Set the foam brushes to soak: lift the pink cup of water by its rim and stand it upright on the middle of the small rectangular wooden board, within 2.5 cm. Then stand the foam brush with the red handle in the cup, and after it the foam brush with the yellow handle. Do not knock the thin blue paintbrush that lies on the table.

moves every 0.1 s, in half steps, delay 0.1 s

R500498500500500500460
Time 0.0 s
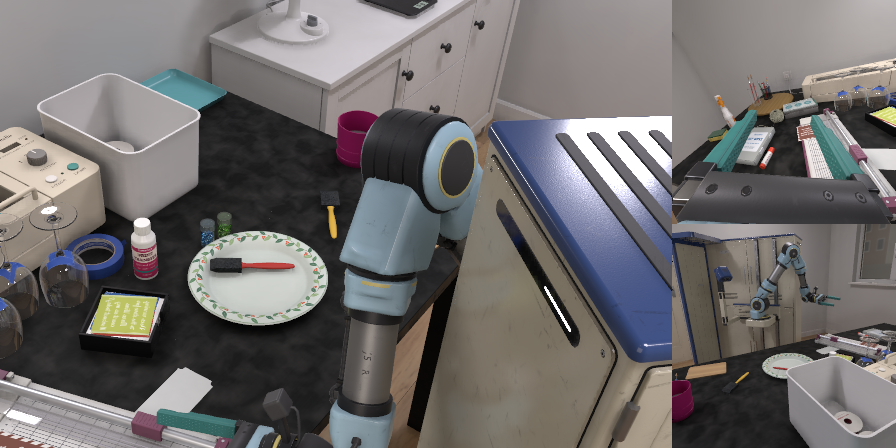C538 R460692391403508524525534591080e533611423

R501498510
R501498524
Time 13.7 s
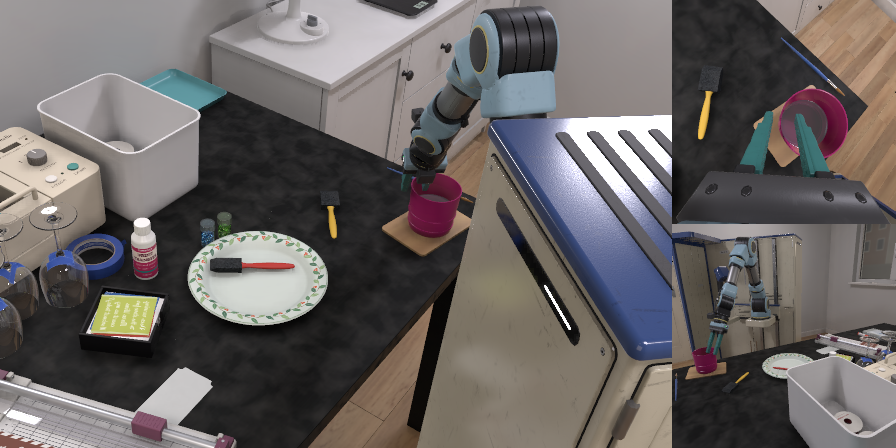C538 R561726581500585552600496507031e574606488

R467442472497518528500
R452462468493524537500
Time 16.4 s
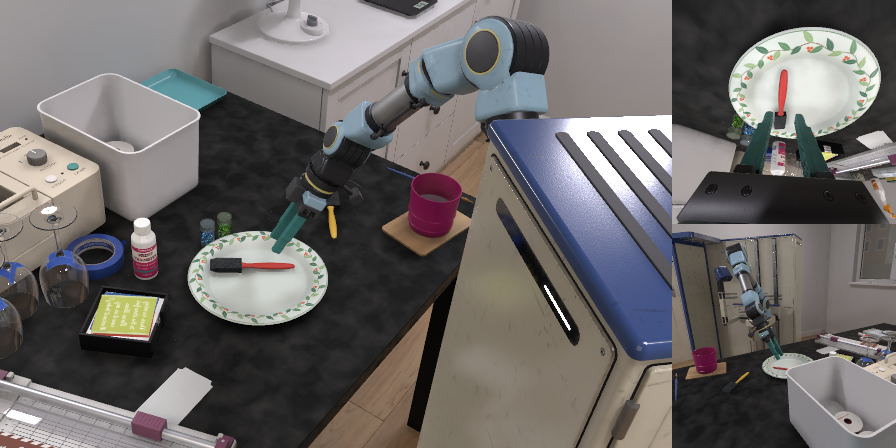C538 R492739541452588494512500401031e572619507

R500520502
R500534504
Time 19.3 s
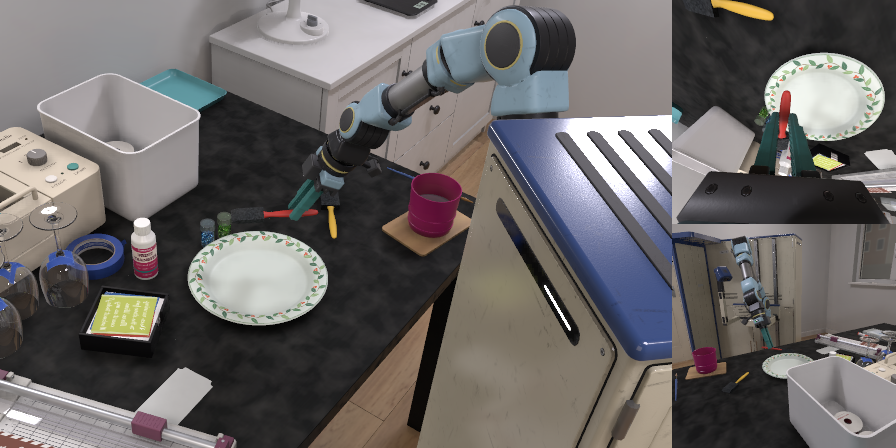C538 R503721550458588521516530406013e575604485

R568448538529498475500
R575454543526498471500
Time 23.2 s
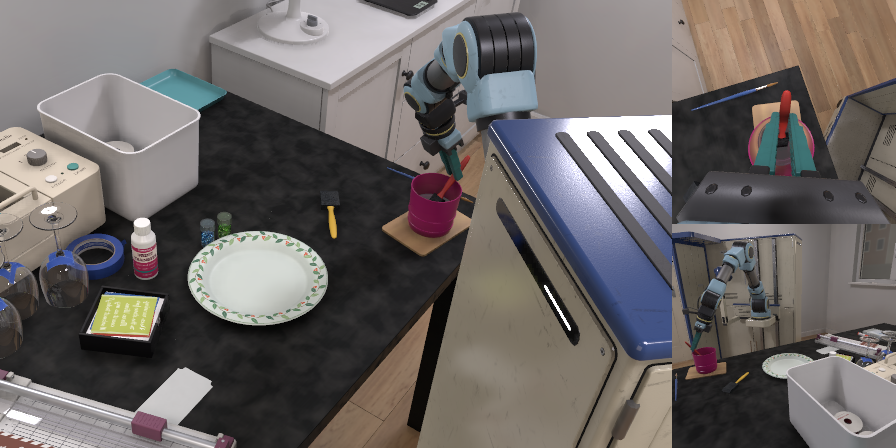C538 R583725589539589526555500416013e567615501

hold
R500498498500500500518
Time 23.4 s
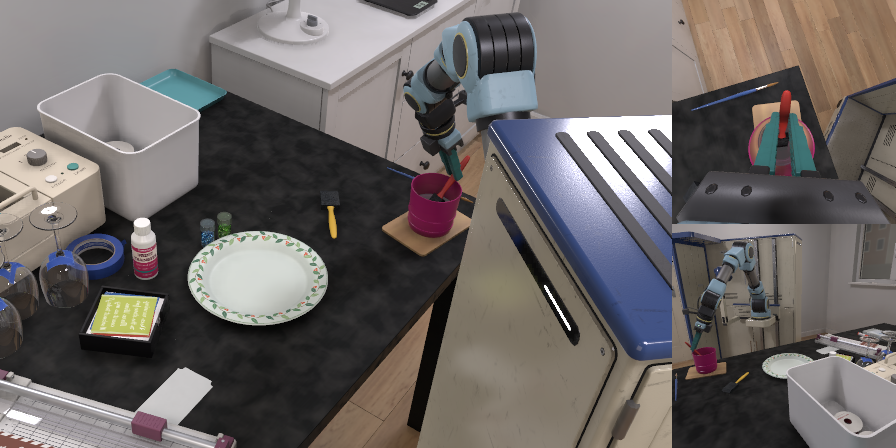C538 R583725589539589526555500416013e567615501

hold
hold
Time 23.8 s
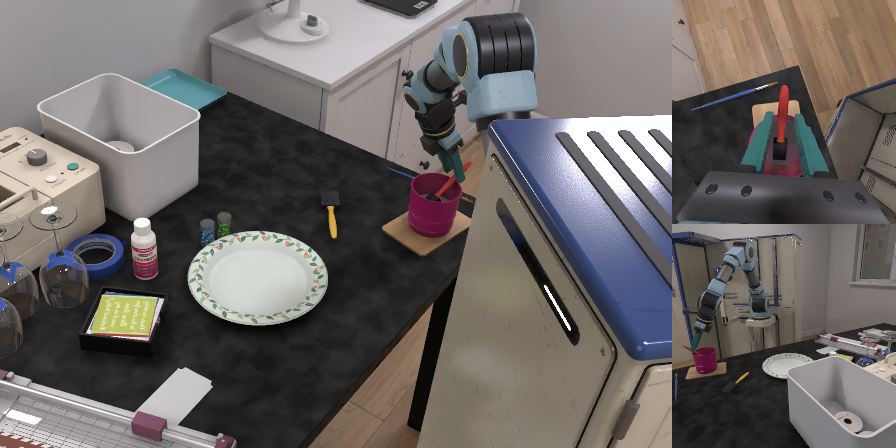C538 R583725589539589526555500416031e567615501

R498492498
R495482495
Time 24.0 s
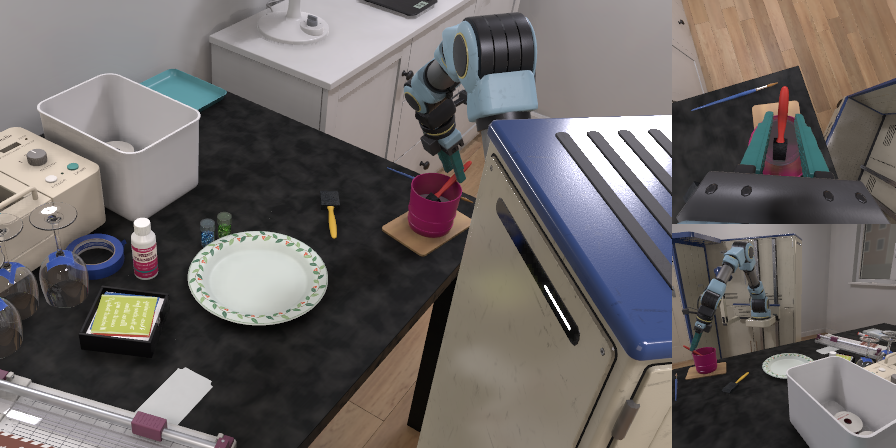C538 R584725589539589526555500416031e567615501

R489472495500496500500
R481464492500490500500
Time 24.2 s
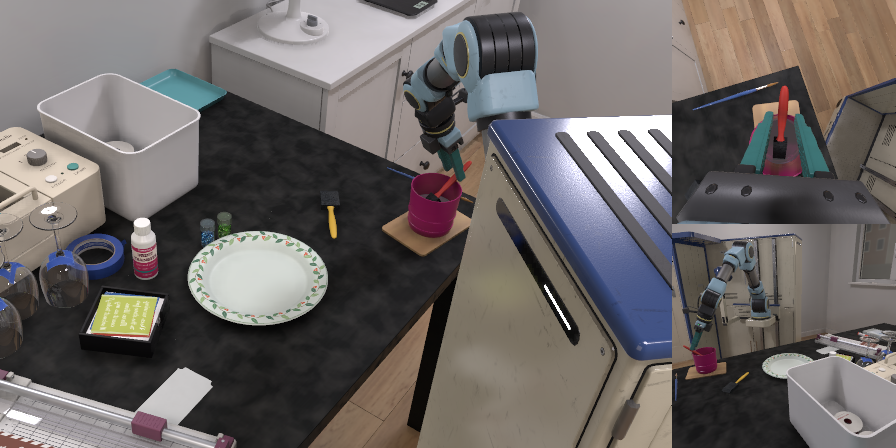C538 R583722589539588526555500416031e567614499

R469460488500484500500
R461462487500478500500
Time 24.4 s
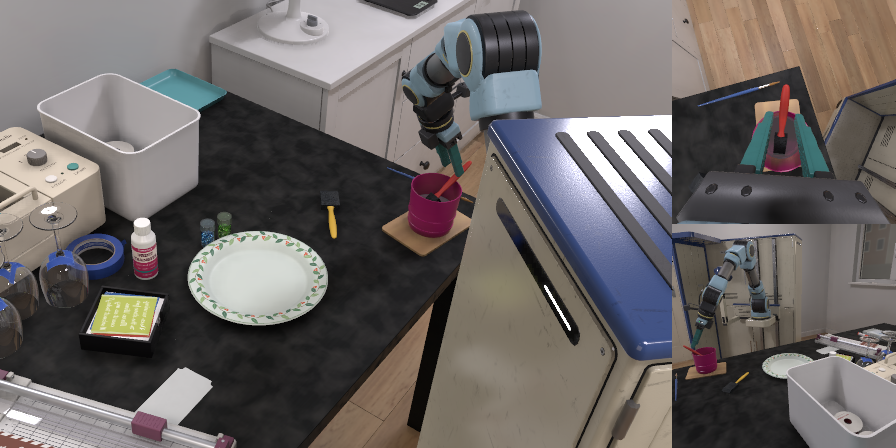C538 R580718588538588528559500419031e568611495

R450474484500472500500
R440486483500466500500
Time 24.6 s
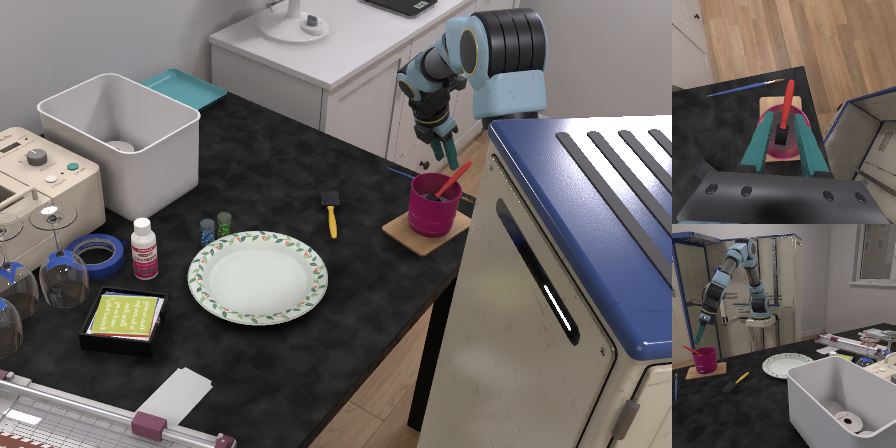C538 R575714586535588531566500425031e568609492

R433500484500464498500
R431510484500462500500
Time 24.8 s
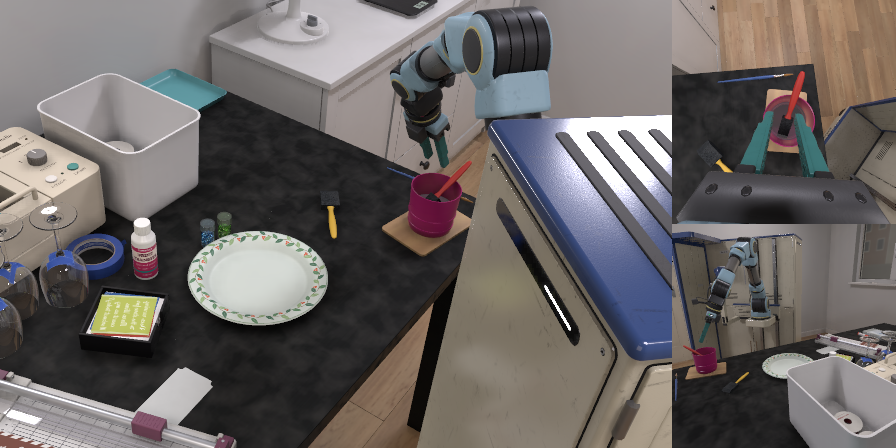C538 R568714585531588536576500435031e567607489

R432518482502462500500
R432518482502462500500
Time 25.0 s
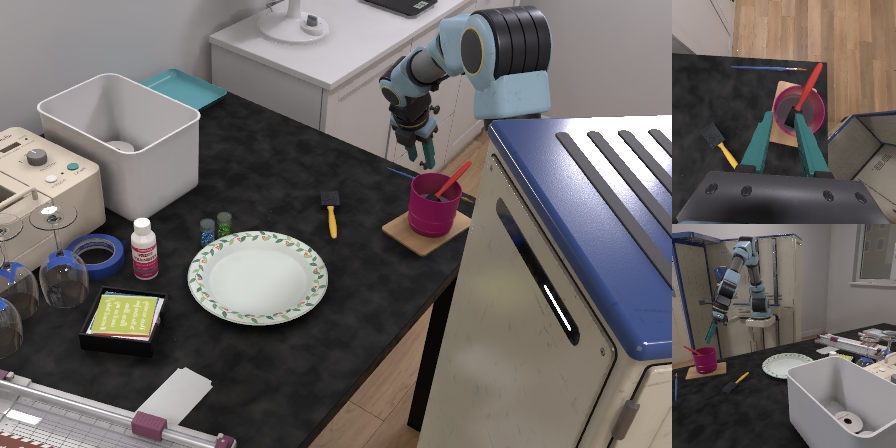C538 R561715583526588540584500446031e566607488

R430520481500462500500
R429522483500462500500
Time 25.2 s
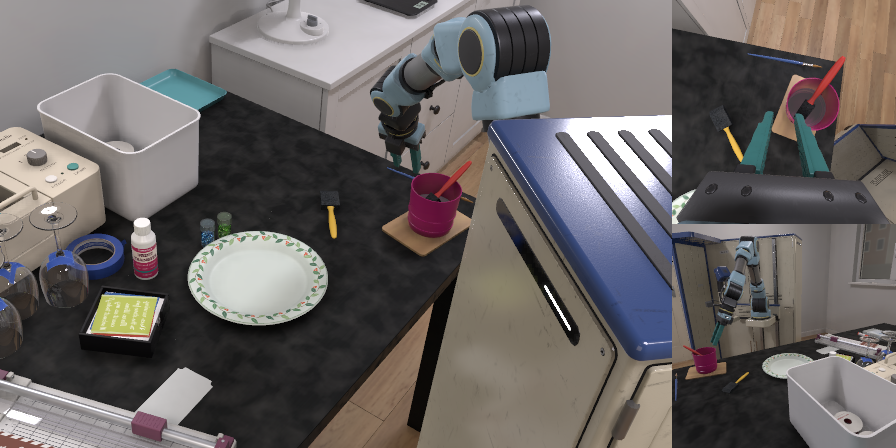C538 R553718581520588544591500459031e565607487

R429526483502462502500
R434528482502462502500
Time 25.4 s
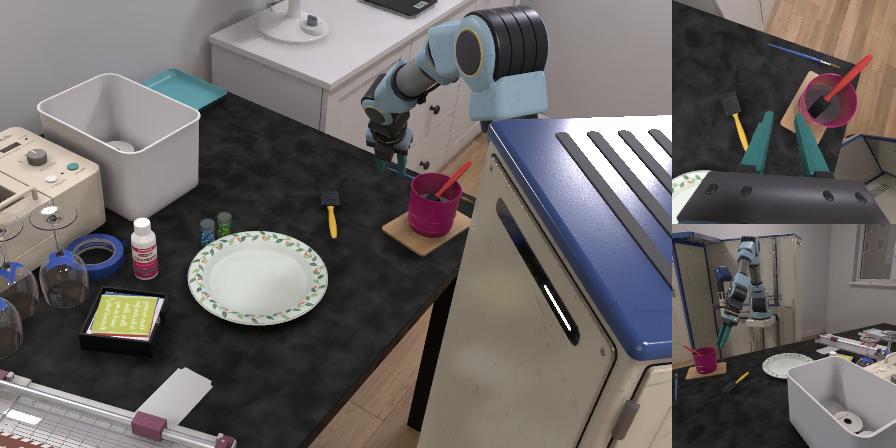C538 R545720579514587547596500473031e564607487

R436534482500464500500
R438540482500468500500
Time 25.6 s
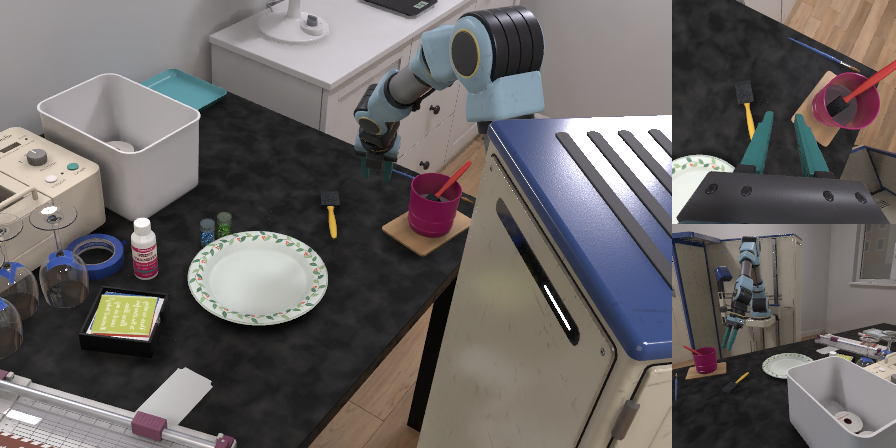C538 R537724577507587548599500486031e562608487

R445546485500474502500
R451546486500480502500
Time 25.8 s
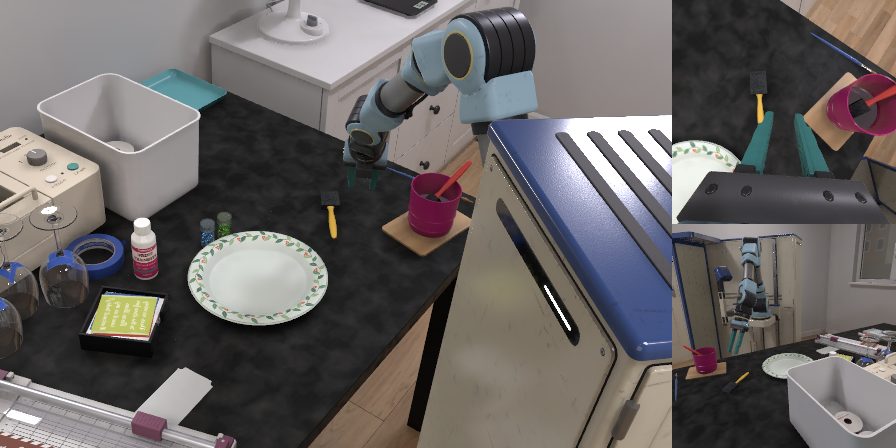C538 R530728576501587549600500498031e559610489

R461542489502486500500
R471536490502492500500
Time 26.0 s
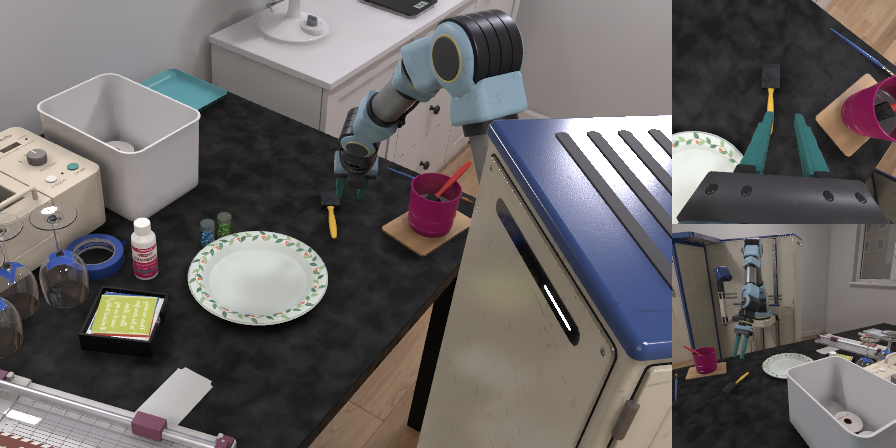C538 R525734574498587549600500505031e554612490

R483524494
R492514497
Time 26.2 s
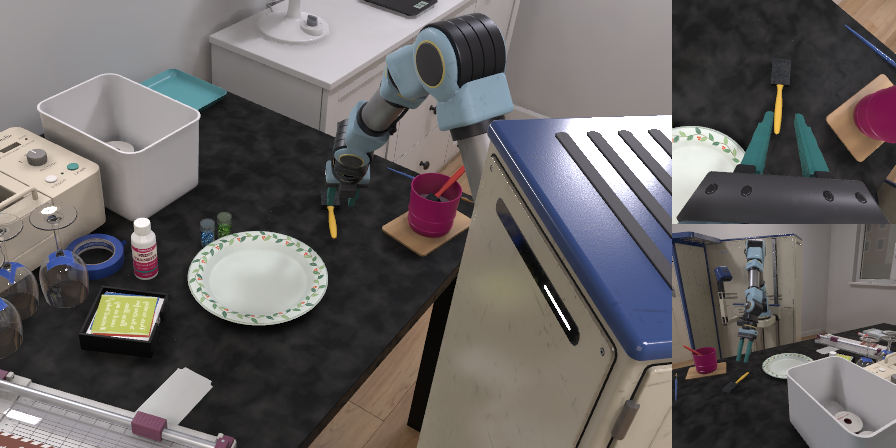C538 R522738573497587549600500507031e551614491

R496506500
hold
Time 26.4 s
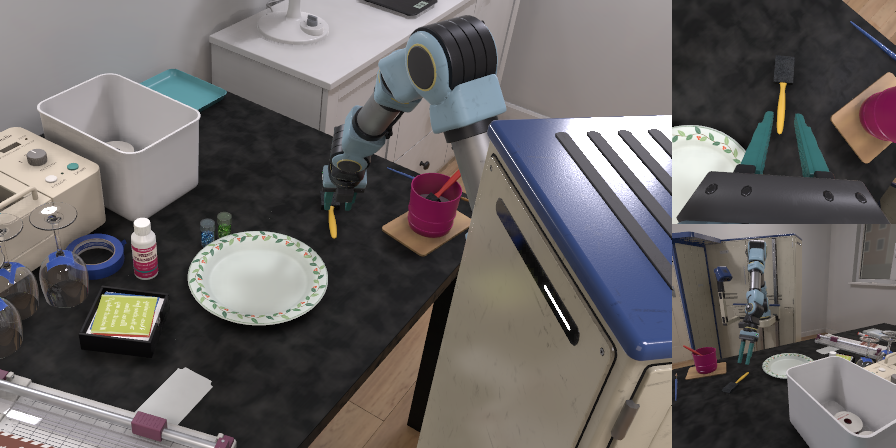C538 R522739573497587549600500507031e549614491

hold
hold
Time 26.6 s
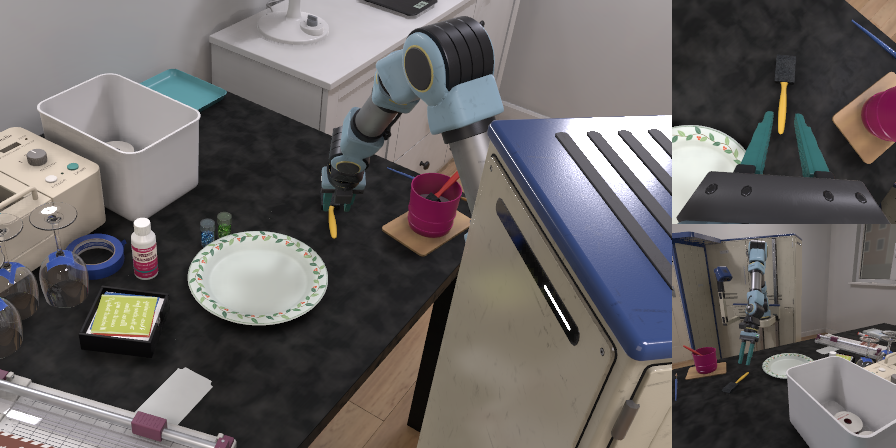C538 R522739573497587549600500507031e549614491

hold
R502504500
R500512504
R497522506
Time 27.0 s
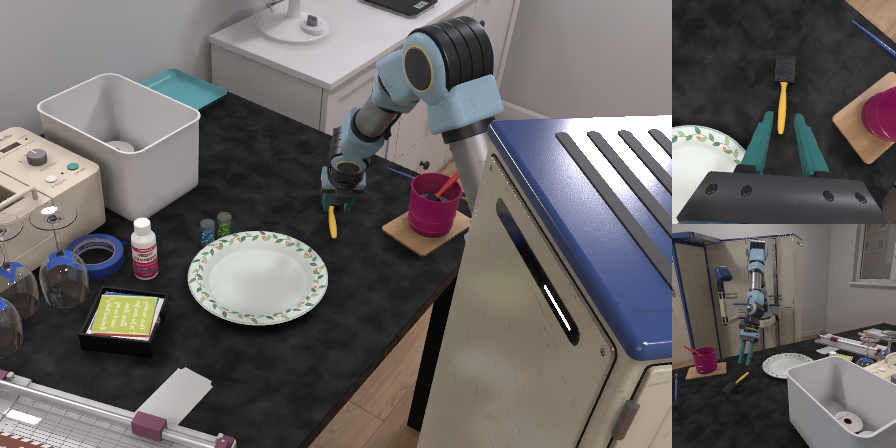C538 R522740574497587549600500507031e548615491

R497530508
R499538510500498500500
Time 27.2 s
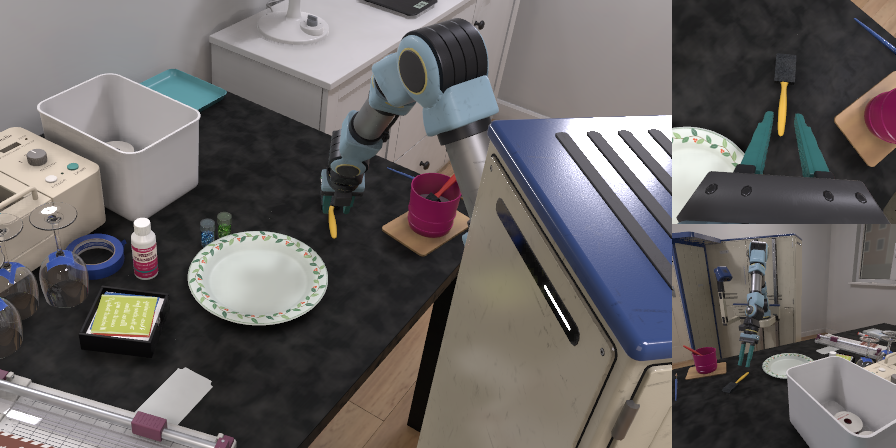C538 R521743574497587549600500507031e545618493

R499540512
R497536510
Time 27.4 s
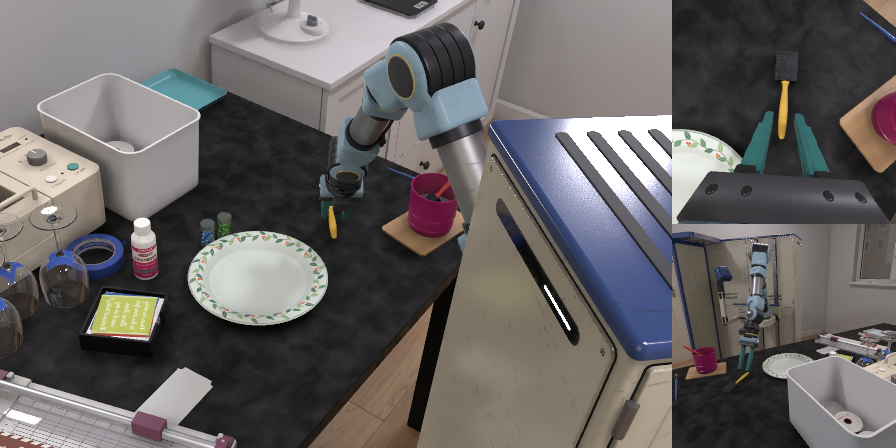C538 R521748576496587549600500508031e541621494

R497530510
R499518506
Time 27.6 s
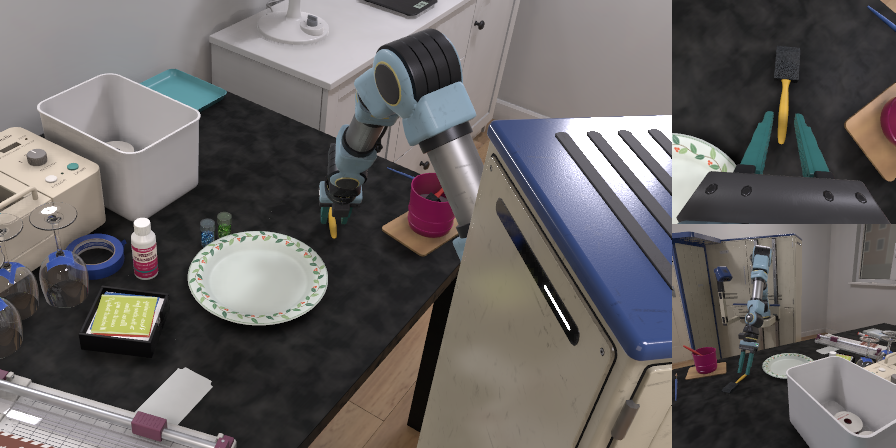C538 R521751577496587549600500508031e538624495

R502510502
hold
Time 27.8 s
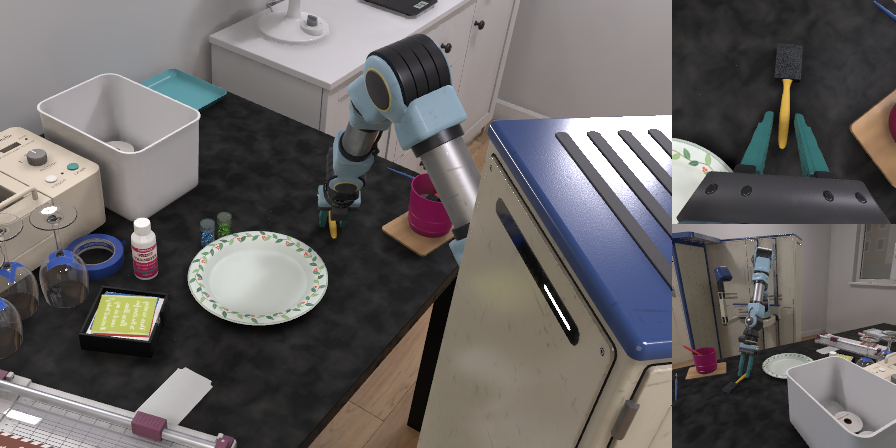C538 R521753578496587549600500508031e536625495

R500500500
hold
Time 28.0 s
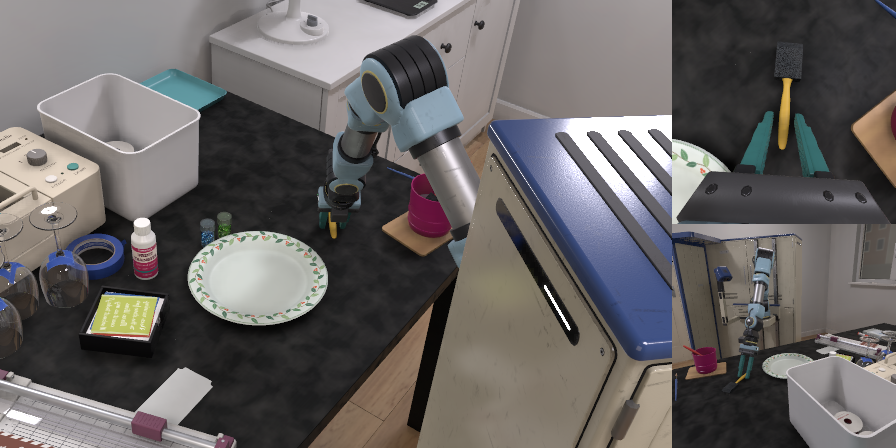C538 R520754578496587549600500508031e536625495

hold
R502498500500500500469
hold
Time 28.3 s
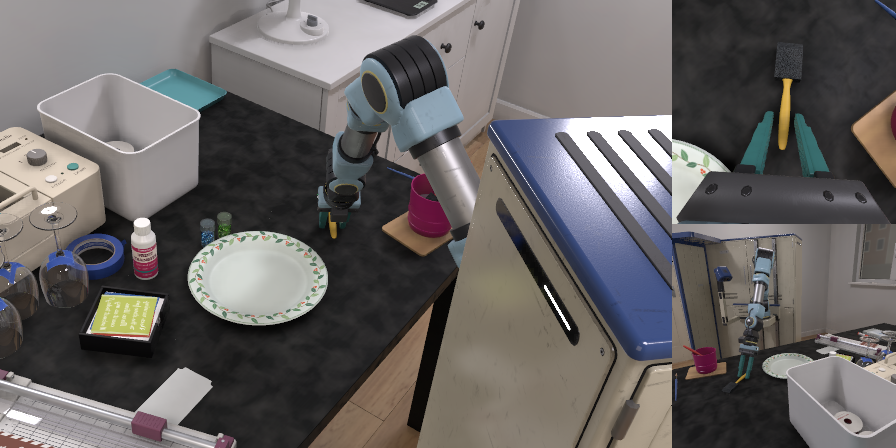C538 R520754578496587549600500508031e536625496

hold
hold
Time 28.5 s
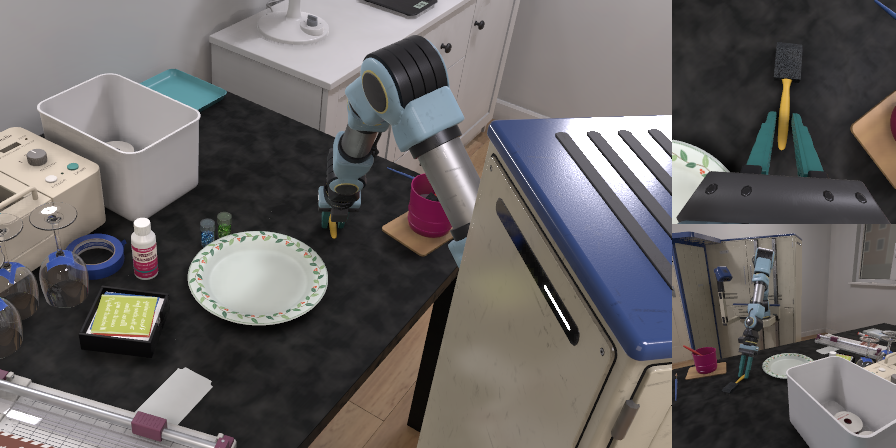C538 R521754578496587549600500508014e536625496

R500498498
hold
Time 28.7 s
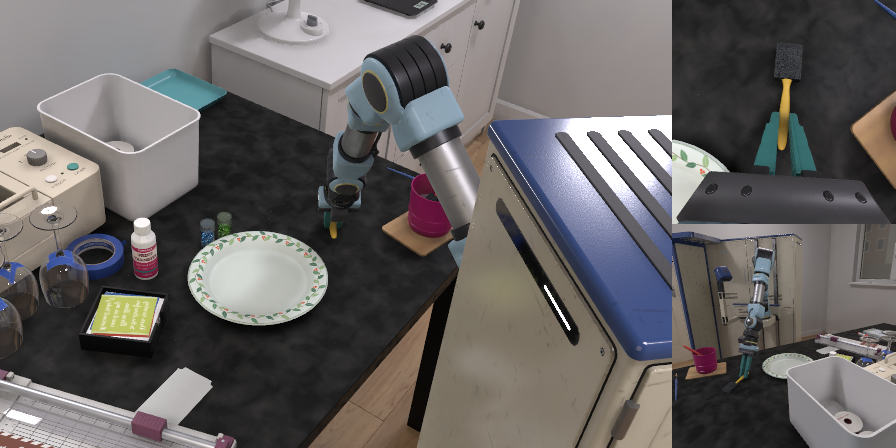C538 R521754577496587549600500508013e536625496

hold
hold
R502488500
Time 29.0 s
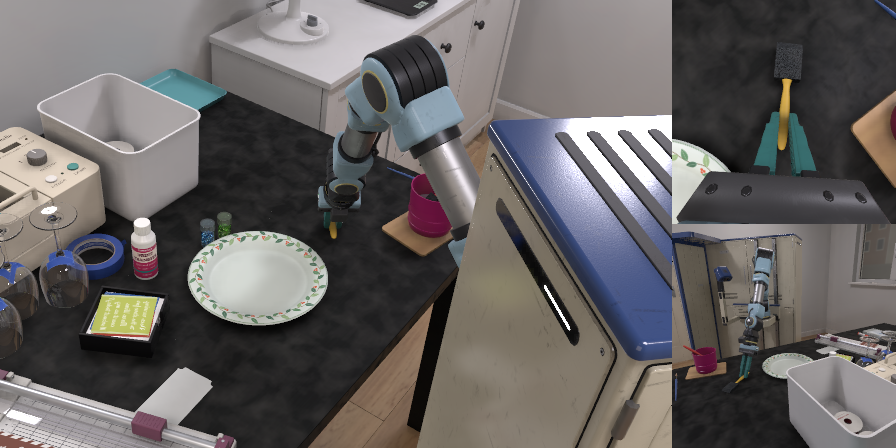C538 R521754577496587549600500508013e536625495

R502476500500502502500
R504464500502508504500
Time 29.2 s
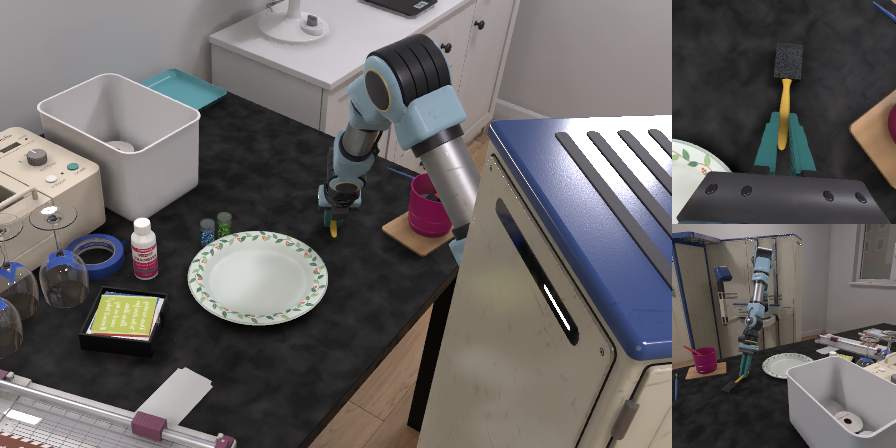C538 R521751578496587549600501507013e539623496

R506452501501514508500
R506442501502522514500
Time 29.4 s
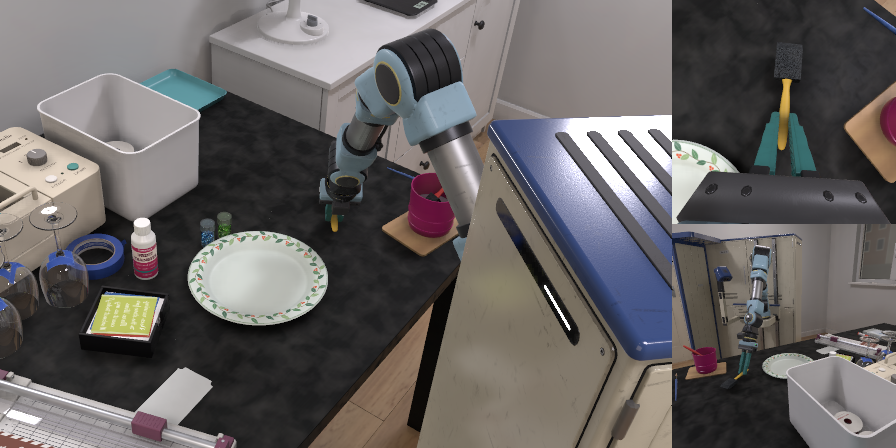C538 R521747578496587550600503502013e543620494

R510438503504532521500
R507442505503540525500
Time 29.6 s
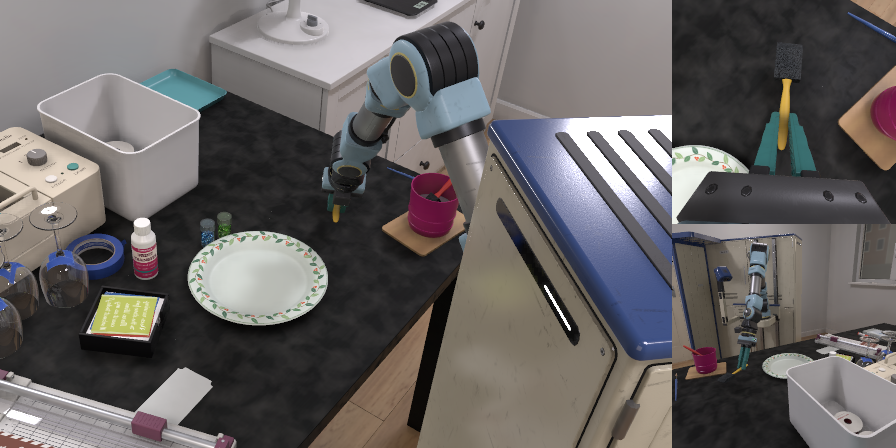C538 R522740578495586552599511491013e547616492

R509446505505544529500
R511450505504546533500
